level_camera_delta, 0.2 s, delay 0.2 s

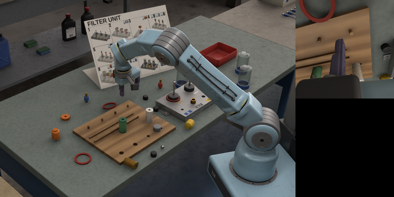R -63 986 1550, 1 100 8, 71 -6 70, 72. Base. Camera 1918, 2 55 84, 100 -4 0

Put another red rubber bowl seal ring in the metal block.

R418517495523527516501 B500500500
